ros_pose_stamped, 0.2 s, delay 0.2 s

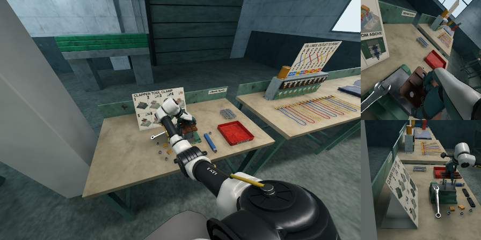R 560 -394 1009, 0 3 -100, -8 -100 -3, 59, tips 11 4 124, 21 42 63, 3 115 125, -15 113 119, -20 38 55. Base. Camera 66 -51 1568, 64 -41 -65, -53 -85 0
pose: {position: {x: 0.5596, y: -0.3938, z: 1.0086}, orientation: {x: -0.999, y: 0.040, z: 0.000, w: 0.018}}
gripper: {position: 0.0590}
thumb: {thumb_x: 0.0108, thumb_y: 0.0045, thumb_z: 0.1239}
index: {index_x: 0.0210, index_y: 0.0421, index_z: 0.0634}
middle: {middle_x: 0.0029, middle_y: 0.1149, middle_z: 0.1245}
ring: {ring_x: -0.0146, ring_y: 0.1134, ring_z: 0.1190}
little: {little_x: -0.0204, little_y: 0.0378, little_z: 0.0546}
base: {forward: 0.0000, left: 0.0000, turn_left: 0.000}

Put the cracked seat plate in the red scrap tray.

pose: {position: {x: 0.5544, y: -0.3924, z: 1.0155}, orientation: {x: -0.999, y: 0.039, z: 0.002, w: 0.015}}
gripper: {position: 0.0435}
thumb: {thumb_x: 0.0071, thumb_y: 0.0351, thumb_z: 0.1202}
index: {index_x: 0.0211, index_y: 0.0421, index_z: 0.0633}
middle: {middle_x: 0.0034, middle_y: 0.0994, middle_z: 0.1280}
ring: {ring_x: -0.0132, ring_y: 0.0964, ring_z: 0.1234}
little: {little_x: -0.0203, little_y: 0.0378, little_z: 0.0545}
base: {forward: 0.0001, left: -0.0001, turn_left: 0.000}
